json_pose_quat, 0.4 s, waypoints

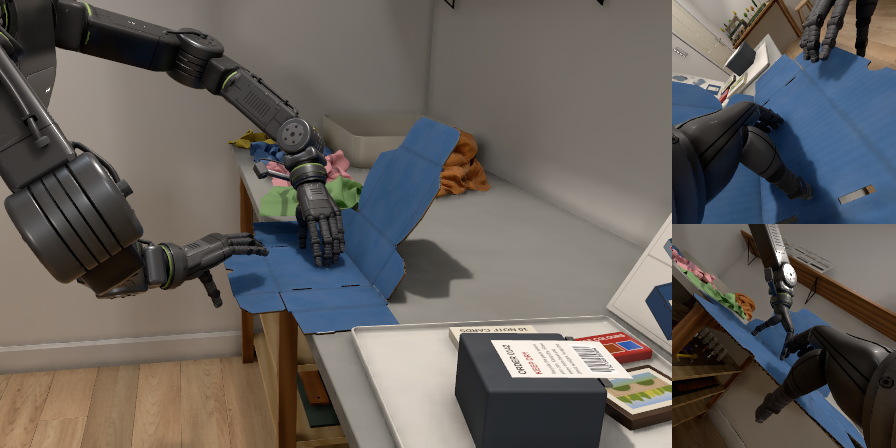R 390 -51 11, 61 36 -71, 61 35 71, 81, tips 13 -11 103, 18 89 104, 3 89 106, -11 90 102, -23 88 86. L 523 36 12, 1 -4 -100, -14 99 -4, 81, tips 12 12 102, 18 -90 104, 3 -89 105, -11 -90 102, -24 -88 86. Base. Camera 324 -1046 390, 21 94 -28, 98 -21 3
{"right": {"position": [0.390, -0.051, 0.011], "rotation": [0.191, 0.460, 0.800, 0.333], "gripper": 0.081, "thumb": [0.013, -0.011, 0.103], "index": [0.018, 0.089, 0.104], "middle": [0.003, 0.089, 0.106], "ring": [-0.011, 0.090, 0.102], "little": [-0.023, 0.088, 0.086]}, "left": {"position": [0.523, 0.036, 0.012], "rotation": [0.006, -0.072, 0.997, -0.020], "gripper": 0.081, "thumb": [0.012, 0.012, 0.102], "index": [0.018, -0.090, 0.104], "middle": [0.003, -0.089, 0.105], "ring": [-0.011, -0.090, 0.102], "little": [-0.024, -0.088, 0.086]}, "base": [0.000, 0.000, 0.000]}

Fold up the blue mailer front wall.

{"right": {"position": [0.423, -0.050, 0.012], "rotation": [0.190, 0.461, 0.800, 0.333], "index": [0.018, 0.088, 0.104]}, "left": {"position": [0.522, 0.036, -0.002], "rotation": [0.000, -0.071, 0.997, -0.018], "thumb": [0.014, 0.006, 0.104], "middle": [0.002, -0.094, 0.106], "little": [-0.023, -0.087, 0.086]}}
